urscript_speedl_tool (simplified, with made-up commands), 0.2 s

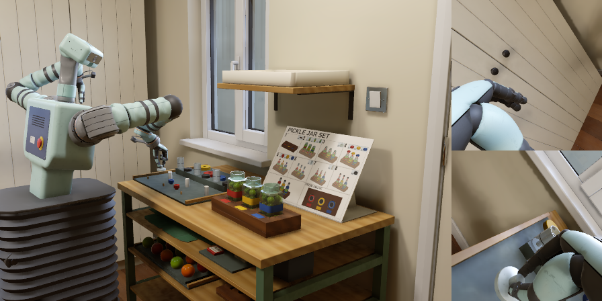R -296 459 2011, 1 100 0, 64 -1 77, 2, tips 13 29 104, 13 51 105, 6 37 55. L -686 180 2164, 0 100 -1, 26 -1 -97, 81, tips 13 10 103, 18 -89 104, 3 -90 105. Base. Camera 525, 0 19 98, 100 1 0

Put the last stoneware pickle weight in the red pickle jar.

right: speedl(in_tool([-0.185, -0.049, -0.121, 0.02, 0.00, 0.23]), a=5)
right: rq_move(253)
right: set_thumb([0.000, 0.000, 0.000])
right: set_index([0.000, 0.000, 0.000])
right: set_middle([0.000, 0.000, 0.000])
left: speedl(in_tool([0.000, 0.000, 0.000, 0.00, 0.00, 0.00]), a=5)
left: rq_move(0)
left: set_thumb([0.000, 0.000, 0.000])
left: set_index([0.000, 0.000, 0.000])
left: set_middle([0.000, 0.000, 0.000])
set_base([0.000, 0.000, 0.00])
